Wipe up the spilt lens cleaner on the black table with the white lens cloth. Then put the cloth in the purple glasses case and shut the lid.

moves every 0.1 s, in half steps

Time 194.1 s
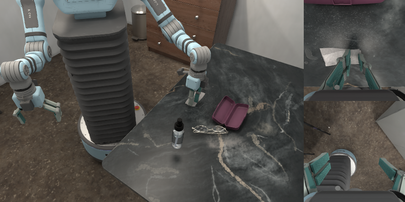C545 R395660386500600500401500483120e386622442 L545672424499600500444499417020e525620481

hold
L500504500
hold
L500502502500500500492
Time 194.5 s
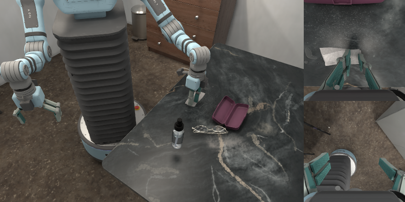C545 R395660386500600500401500483120e386622442 L545672424500600500444500417020e524620480

L502504502
L502504502500500500490
L502504502500502500495
L502504502500502500495
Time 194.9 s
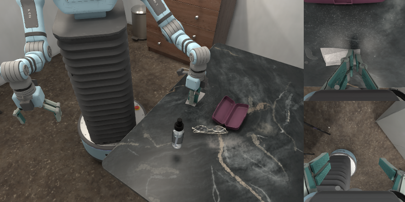C545 R395660386500600500401500483120e386622442 L545673425500600500444500417003e524620481

L502504502
L502502502
L502504504
hold
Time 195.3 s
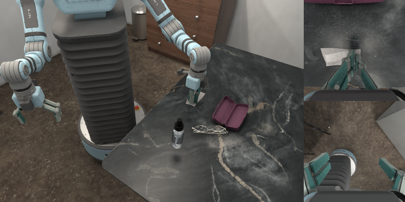C545 R395660386500600500401500483120e386622442 L545673425500600500444500417002e525620481

hold
L502504502
hold
hold
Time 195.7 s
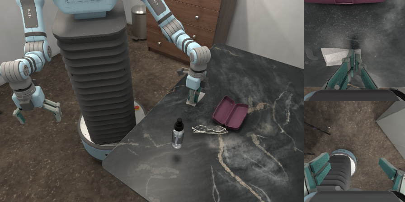C545 R395660386500600500401500483120e386622442 L545673425500600500444500417002e525620481

L504498506
L508492510
L513480517
L519472523
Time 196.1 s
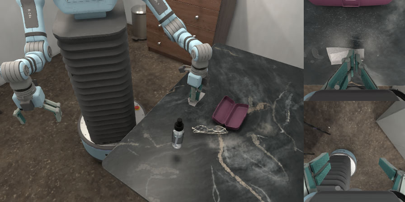C545 R395660386500600500401500483120e386622442 L547670428500600500444500417002e527619483

L525476533500498500500
L530482539
L536492546
L540496548
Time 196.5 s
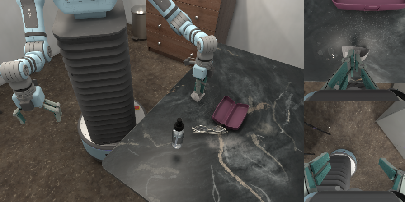C545 R395660386500600500401500483120e386622442 L554667436500600500445500417002e534616492

L536504546
L532510541
L528516537
L526520535
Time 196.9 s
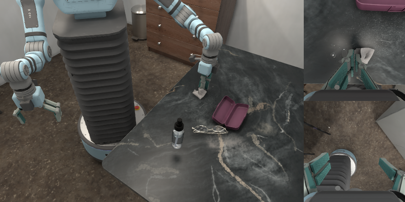C545 R395660386500600500401500483120e386622442 L560670444500600500444500417002e539612500

L523518531
L519514527
L515508523
L511506519
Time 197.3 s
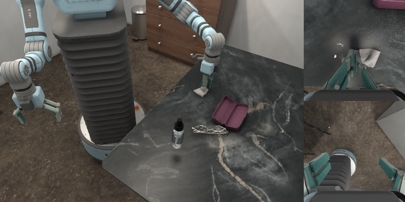C545 R395660386500600500401500483120e386622442 L564672450500600500444500417002e541609505

L511502517
L511502515
L511502517
L511502517
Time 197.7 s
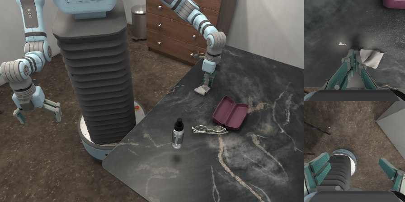C545 R395660386500600500401500483120e386622442 L566673453500600500445500417002e543607507

L509502516
L509502516
L509502514
L509502516
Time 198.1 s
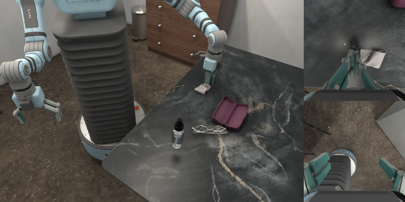C545 R395660386500600500401500483120e386622442 L568673456500600500445500417002e544605510

L511502517
L511502517
L511502515
L513502513
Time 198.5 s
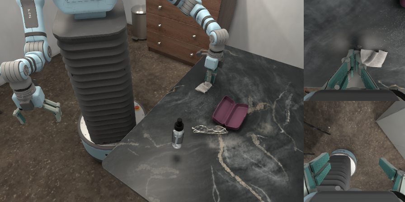C545 R395660386500600500401500483120e386622442 L570673459500600500444500417002e546602512

L516502511
L518502509
L518502509
L518502509
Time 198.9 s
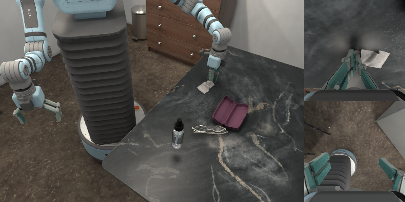C545 R395660386500600500401500483120e386622442 L574673461499600500445499417002e546601512

L518502511
L517502515
L515502519
L513502519
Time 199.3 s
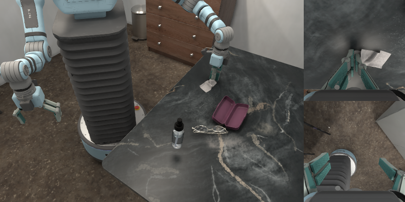C545 R395660386500600500401500483120e386622442 L577673464500600500444499417002e547599513

L513502521
L513502521
L513502521
L515502521
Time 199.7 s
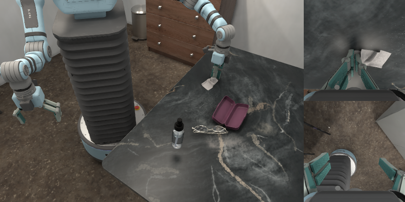C545 R395660386500600500401500483120e386622442 L579673467500600500445499417002e549596515

L515502521
L513502521
L513502521
L513502521
